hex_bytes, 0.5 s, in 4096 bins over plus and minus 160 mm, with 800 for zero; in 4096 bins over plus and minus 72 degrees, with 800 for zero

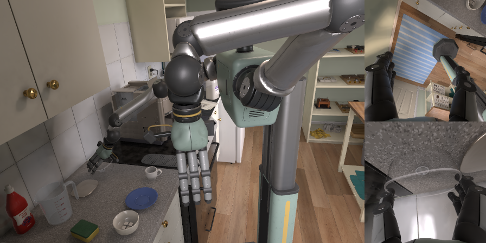R -526 735 1169, -54 82 20, -45 -8 -89, 126, tips 0 -77 144, 23 68 146, 0 71 146, -23 59 148. L -6 348 472, 0 100 0, -7 0 100, 126, tips 0 76 145, 23 -74 147, 0 -74 147, -23 -74 147. Base. Camera 790, -3 41 91, 100 9 0

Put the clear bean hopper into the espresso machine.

5486D942C80080080017B8008008008008008008008008008008008007FF8037FE800800800000800800800800800800800800800800800800800800800
